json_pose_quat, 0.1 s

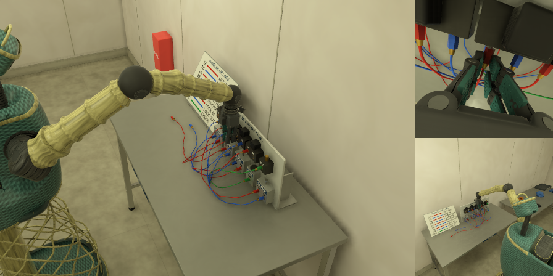R 882 -360 207, -2 0 -100, -13 -99 0, 13. Base. Camera 4 -1569 1368, 42 67 -61, 85 -53 0
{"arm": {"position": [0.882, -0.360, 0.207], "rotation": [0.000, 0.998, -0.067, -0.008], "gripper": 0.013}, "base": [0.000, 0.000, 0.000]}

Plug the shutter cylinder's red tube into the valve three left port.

{"arm": {"position": [0.887, -0.360, 0.207], "rotation": [0.001, 0.998, -0.067, -0.007], "gripper": 0.000}}
